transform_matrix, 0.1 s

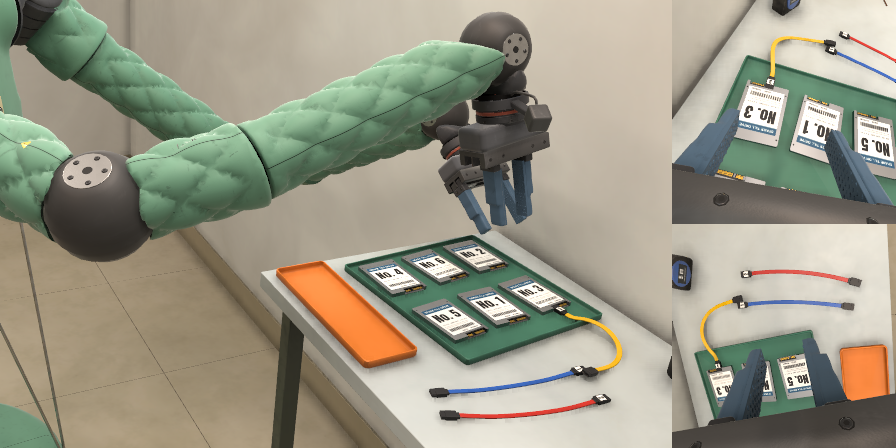R 1020 -87 247, 28 -6 -96, -64 -75 -14, 34. L 1007 181 118, 63 -46 -63, -59 -81 0, 77. Camera 1023 -1119 671, -20 88 -42, 96 26 10
right matrix: 0.713 -0.644 0.278 1.020 -0.655 -0.753 -0.063 -0.087 0.250 -0.137 -0.958 0.247; gripper: 0.034
left matrix: 0.506 -0.590 0.629 1.007 -0.371 -0.807 -0.459 0.181 0.779 -0.001 -0.627 0.118; gripper: 0.077

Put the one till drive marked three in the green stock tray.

right matrix: 0.713 -0.644 0.278 1.020 -0.655 -0.753 -0.064 -0.087 0.250 -0.137 -0.959 0.247
left matrix: 0.507 -0.593 0.626 0.991 -0.371 -0.805 -0.462 0.181 0.778 0.003 -0.628 0.124
